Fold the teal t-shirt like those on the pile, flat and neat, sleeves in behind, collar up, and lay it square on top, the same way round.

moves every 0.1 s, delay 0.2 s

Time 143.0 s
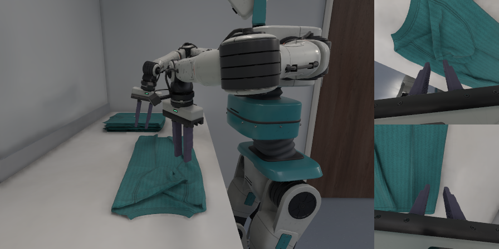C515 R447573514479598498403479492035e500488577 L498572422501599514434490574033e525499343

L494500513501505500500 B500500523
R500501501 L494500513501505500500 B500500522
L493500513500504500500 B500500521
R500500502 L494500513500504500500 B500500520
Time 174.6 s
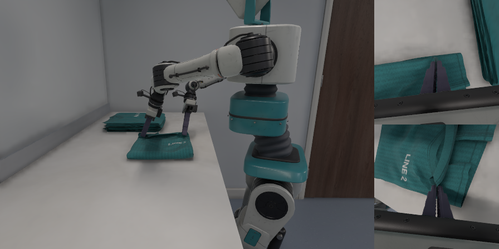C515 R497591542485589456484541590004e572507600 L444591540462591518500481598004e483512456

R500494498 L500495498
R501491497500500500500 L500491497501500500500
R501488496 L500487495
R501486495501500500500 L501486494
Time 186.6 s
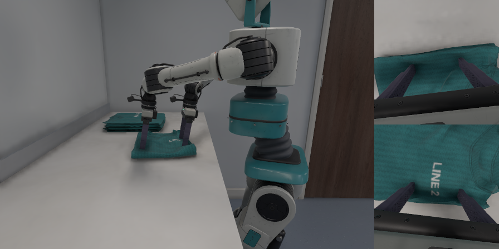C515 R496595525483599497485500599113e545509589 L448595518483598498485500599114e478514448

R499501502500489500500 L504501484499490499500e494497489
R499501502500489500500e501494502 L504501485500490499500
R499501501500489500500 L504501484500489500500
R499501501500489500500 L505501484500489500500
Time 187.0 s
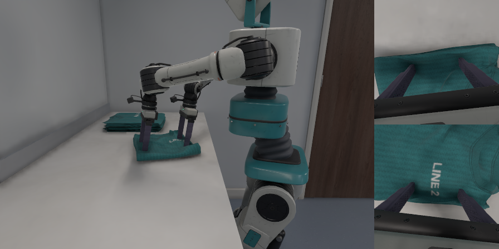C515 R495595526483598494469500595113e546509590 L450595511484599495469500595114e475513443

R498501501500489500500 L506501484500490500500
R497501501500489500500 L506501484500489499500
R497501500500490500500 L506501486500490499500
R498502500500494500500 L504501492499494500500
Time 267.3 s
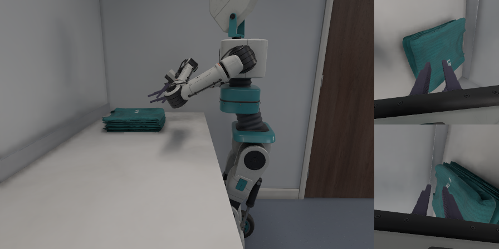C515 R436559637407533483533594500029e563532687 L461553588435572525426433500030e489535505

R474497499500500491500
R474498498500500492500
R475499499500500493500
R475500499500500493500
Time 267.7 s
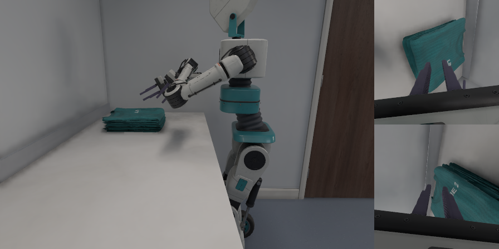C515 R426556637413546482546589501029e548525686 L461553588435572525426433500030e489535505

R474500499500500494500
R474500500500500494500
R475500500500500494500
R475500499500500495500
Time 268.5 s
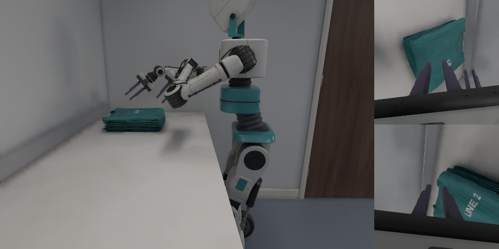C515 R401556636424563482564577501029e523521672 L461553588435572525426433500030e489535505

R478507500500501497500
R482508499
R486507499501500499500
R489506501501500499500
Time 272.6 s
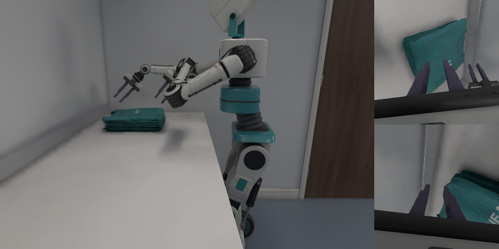C515 R386560636432571482572569501041e507514653 L459553588438574525423436500042e489535504

R518491501500500491500 L486500496500500491500
R520492499500500491507 L484501496501500491507
R521494500500500490500 L484502496501500491500
R521495501500500489507 L485503496500500491506
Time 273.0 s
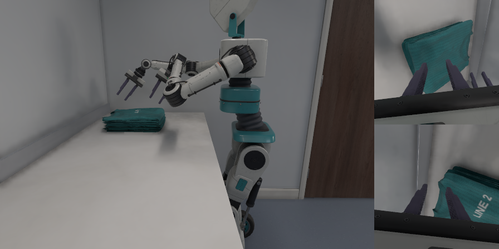C515 R392556636440578483579561501048e508511656 L455553587447581525416445500049e488533503

R520496501500500490500 L485503496500500491500
R520498500499500490506 L486503497500500491506
R522500500499500489500 L487503497500500491500
R522501500500499489507 L487504497500500491508
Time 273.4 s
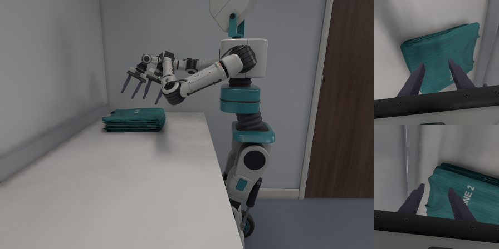C515 R403554636453587483588547500068e508507658 L447554585461588526408460500068e487531503

R522502500500499489500 L486504496500500491500
R523504500500500489507 L486504496500500491506
R525507501501500489500 L486505496500500492500
R525508501500500488505 L486506497501500492506
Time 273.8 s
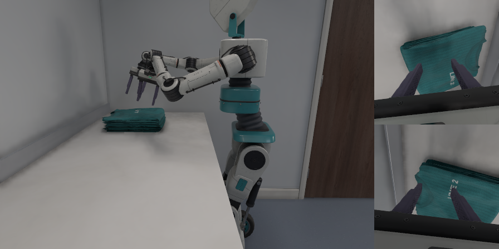C515 R413554636468593482595532501082e507505658 L441556583475593525403474500082e486528505

R524509500500500488500 L487507497501500492500
R522510500500500489503 L488507497500499493500
R520511500500500490500 L491508498500499493500
R517512500500500492500e500500500 L493510498500500494500
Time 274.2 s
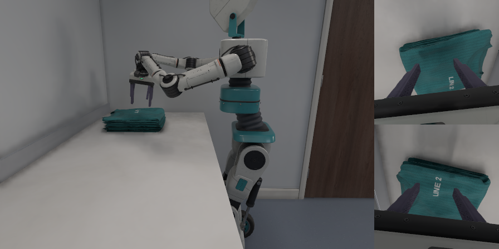C515 R423558636485597483599516501090e507505657 L435559582487596526401487500088e484524508

R513513500500500493500 L495512498500500495500
R509514501500500495500 L498514499500500496503
R506516500500500496500 L499515500500500497500
R504515501500500497500 L499516499500500498500
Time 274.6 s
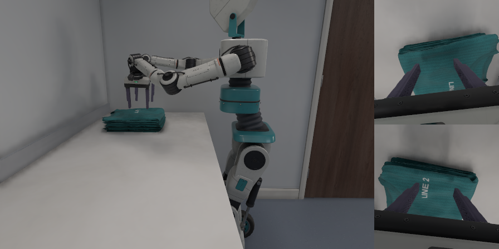C515 R430563637495598483600505500090e507506657 L432563581496597526400496499088e484521511

R502511500 L499512499
R502509499 L500509500500500499500
R501512500 L500510500
R500515501500500499500 L500514500
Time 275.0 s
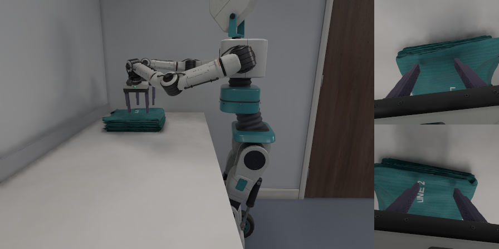C515 R432569636500598482600500500090e507508655 L432570581499597526400499500091e485523512

R500515500 L500515500
R500513499 L500514500
R500511500 L500511500
R500509500 L500509500500500500497
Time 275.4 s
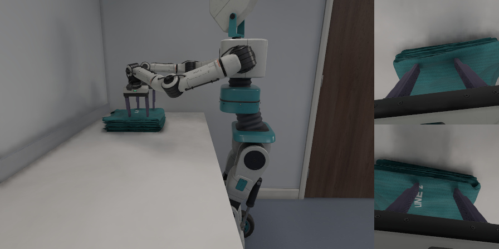C515 R432575637501598482600499501090e507511654 L432575581500597526400500500091e485525513

R500508500 L499508500
R500507500 L500506500
R500505501 L500504500
R500503501 L500503500
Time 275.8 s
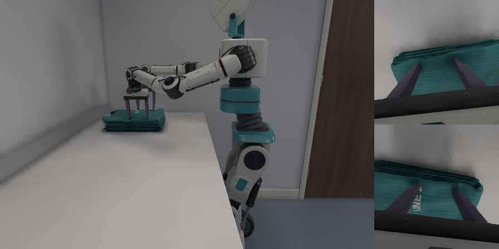C515 R432579636501598482600500501090e507513654 L432579581500597526400500500088e486526513

hold
hold
R500500501 L500499500500500500503
R500497501 L500497500
R500494500 L500494500
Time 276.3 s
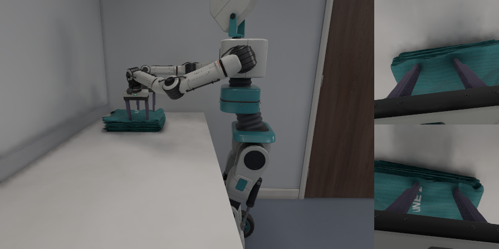C515 R432580636500598482600500501090e507513654 L432580581500597526400500500088e486527513

R500490500 L500490500
R500486500 L500486500
R500483500 L500483500500500500497
R500479500 L500480500
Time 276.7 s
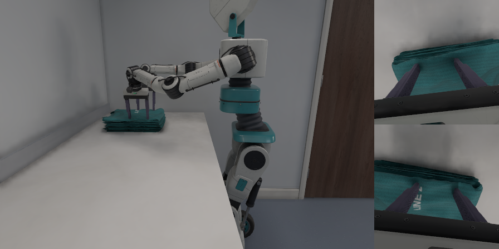C515 R432577636500598482600500500090e507512654 L432577581500597526400500500091e486526513

R501477500500500501500 L500477500
R502475500500500502500 L502475500500500502510
R504473499500500503504 L504473500500500503506
R506473499500500504500e510491518 L506473499500500504500
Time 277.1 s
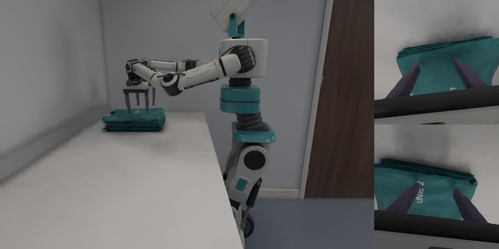C515 R432568637500598483600500500090e507509656 L432569581500597526400500499087e484522513

R507474499500500505505 L508474499500500505500
R509475500500500505500 L509475499499500505495
R510476499499499505506 L509476499499500505496
R511478499499499505500 L510478499500500505500e497494491
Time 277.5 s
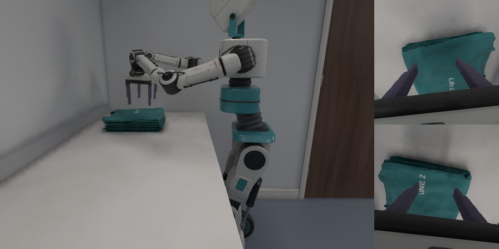C515 R434556636493598483600507500090e511505663 L434556580493596526400493499101e484521510

R512478498500500505507 L512478499500500505503e496491489
R514479498500500505500 L514479498500500505500e496490487
R516479498499500505500 L516480497500500505500e496489485
R518480498499500505500 L518480497500500506500e496486483
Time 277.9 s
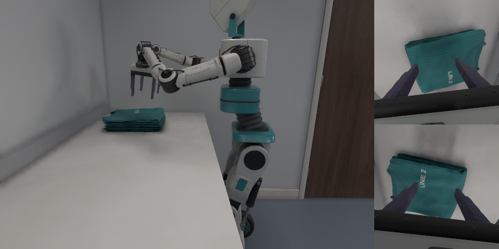C515 R439546636485597483599516501097e517504671 L439546580485595526401484499097e482518506

R519481498500500506500 L520480497500501506500e496481481
R520482497500500506503 L521482497500501505503e496477482
R521484497500500505500 L521484496500500505500e497477483
R519487498500500505500 L519486497500500505500e498478486
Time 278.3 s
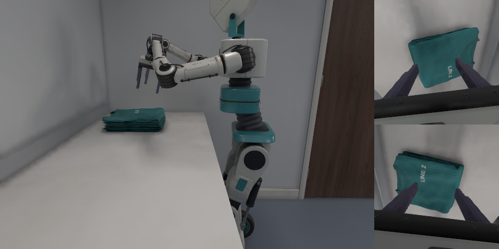C515 R447537635475595483597525501097e525503678 L447537579475593526403474499097e480512498

R518489498499500505500 L518489497500500504500e499482489
R515491498499499504500 L515491498500500504500e500488494
R512493498500499503500 L512493498500501503500e500487494
R509495498500500502500 L509496498499501502500e499486495
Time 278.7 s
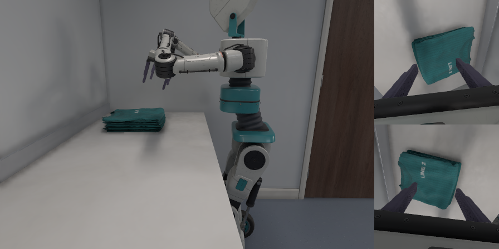C515 R455531634468593483594533500100e533502684 L455531577468591526406467499100e479502492

R506497499e503501502 L506497499499500501500e499490497
L503497500
R501499500
R500501500500500500500
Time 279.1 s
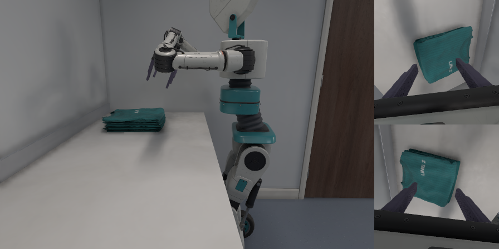C515 R460528633463591483593537501100e536502686 L460528576463590525407462499100e479497490

hold
hold
hold
hold
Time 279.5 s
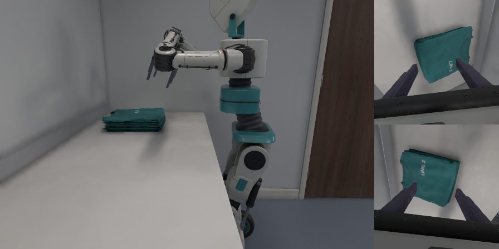C515 R460528633463591483593537501100e537502687 L460528576464590525407463500100e479497490

hold
hold
hold
hold
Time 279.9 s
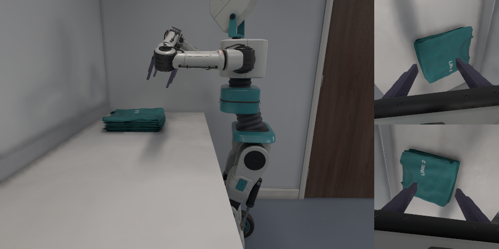C515 R460528633463591483593537501100e537502687 L460528576464590525407463500100e479497490

hold
hold
hold
hold
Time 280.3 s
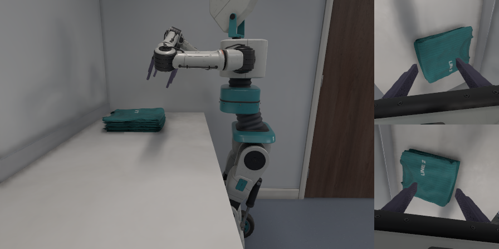C515 R460528633463591483593537501100e537502687 L460528576464590525407463500100e479497490

done
